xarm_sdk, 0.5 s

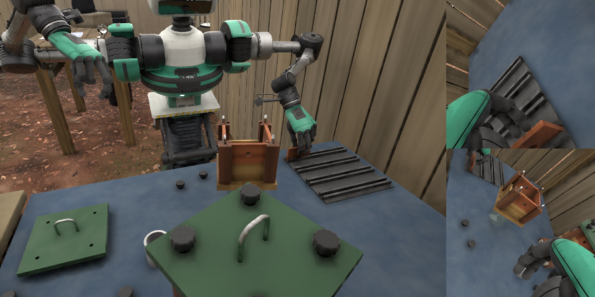R 405 -281 294, 13 -7 -99, 54 84 1, 44, tips 15 17 125, 23 76 126, 7 76 125, -10 40 66, -22 39 60. L 430 307 51, 0 21 -98, -100 -2 -1, 24, tips 15 -27 124, 24 -66 125, 6 -66 125, -10 -41 66, -21 -39 60. Base. Camera 1098 -172 513, -82 26 -51, 30 95 0
right.set_servo_cartesian([404.9, -281.5, 294.0, 179.5, 8.3, 147.3])
right.set_gripper_position(391)
right.move_thumb(14.9, 17.0, 124.7)
right.move_index(23.5, 76.2, 125.7)
right.move_middle(6.6, 76.3, 125.3)
right.move_ring(-9.7, 40.3, 66.2)
right.move_little(-21.6, 39.3, 59.5)
left.set_servo_cartesian([429.5, 307.4, 50.5, -179.6, 11.9, -88.9])
left.set_gripper_position(213)
left.move_thumb(14.9, -27.1, 124.1)
left.move_index(24.2, -65.8, 125.0)
left.move_middle(6.5, -66.5, 125.4)
left.move_ring(-9.6, -40.6, 65.7)
left.move_little(-21.2, -39.2, 59.7)
base.move(0.0, 0.0, 0.0)

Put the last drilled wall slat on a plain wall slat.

right.set_servo_cartesian([405.0, -281.5, 294.0, 179.5, 8.3, 147.3])
right.set_gripper_position(388)
right.move_index(23.5, 76.3, 125.7)
right.move_ring(-9.8, 40.3, 65.9)
right.move_little(-21.5, 39.0, 59.1)
left.set_servo_cartesian([429.6, 307.4, 50.5, -179.6, 11.9, -88.9])
left.set_gripper_position(91)
left.move_thumb(15.0, -32.8, 124.1)
left.move_index(24.2, -58.6, 125.0)
left.move_middle(6.5, -57.1, 125.4)
left.move_ring(-9.7, -40.5, 65.2)
left.move_little(-20.6, -38.8, 59.7)
base.move(-0.1, 0.0, 0.0)
